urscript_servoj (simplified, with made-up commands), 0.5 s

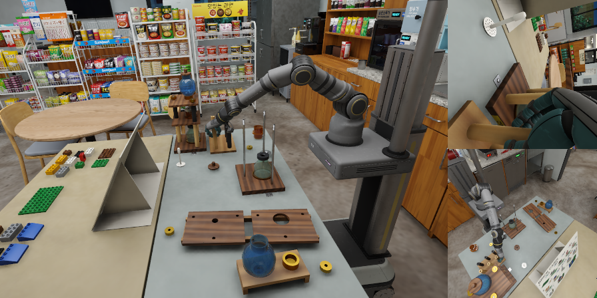R joints -8 49 -29 83 -29 16 24, 606 -206 89, -11 -49 -87, 97 -23 0, 16, tips 13 24 104, 18 52 105, 3 53 105. Torso joints 506. Base. Camera 650 969 615, -6 -89 -46, -99 10 -5
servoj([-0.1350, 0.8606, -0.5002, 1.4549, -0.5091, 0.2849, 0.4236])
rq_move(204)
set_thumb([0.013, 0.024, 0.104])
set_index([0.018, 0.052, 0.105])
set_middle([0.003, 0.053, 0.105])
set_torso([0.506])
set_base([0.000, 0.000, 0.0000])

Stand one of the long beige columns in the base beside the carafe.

servoj([-0.1186, 0.7982, -0.4744, 1.4581, -0.5080, 0.3302, 0.3790])
rq_move(255)
set_thumb([0.014, 0.034, 0.102])
set_index([0.017, 0.047, 0.104])
set_middle([0.003, 0.049, 0.104])
